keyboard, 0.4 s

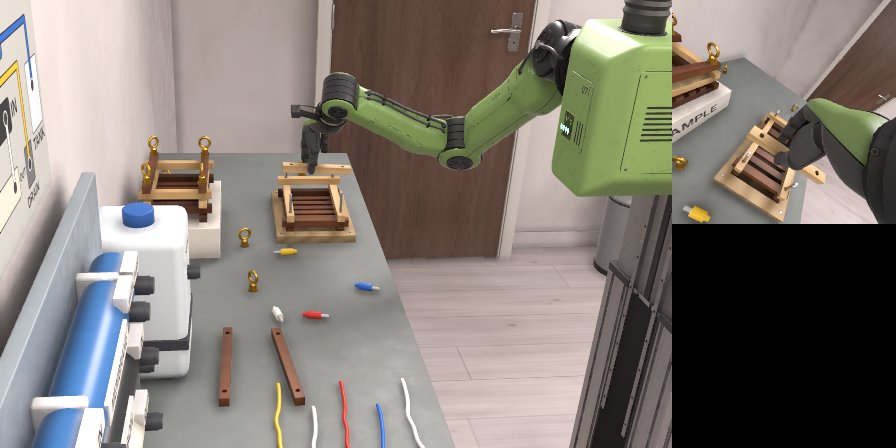R -27 618 1569, -9 99 6, -21 -7 98, 12, tips 15 34 125, 22 61 126, 3 60 126, -10 40 66. Base. Camera 784, 2 43 90, 100 -5 0

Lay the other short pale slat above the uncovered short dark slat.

> d1 f34 s2 k3 e1 l3 x12
